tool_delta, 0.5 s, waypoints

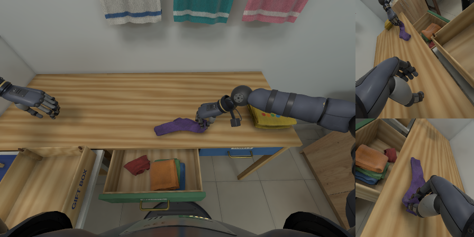R 118 564 364, 0 100 0, -99 0 17, 0, tips 14 37 125, 20 50 126, 5 49 124, -13 47 121, -28 49 110. L -534 475 355, 1 100 0, -100 1 -1, 40, tips 15 -19 124, 21 -74 125, 4 -74 125, -12 -75 122, -27 -77 109. Base. Head 0 54. Camera 1404, 0 81 58, 100 0 0

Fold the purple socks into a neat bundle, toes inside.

R500502496t505533484i499481491m500494497r500500500l500500500 L500500500500500499501t500500500i500500500m500500500r500500500l500500500 B499500501
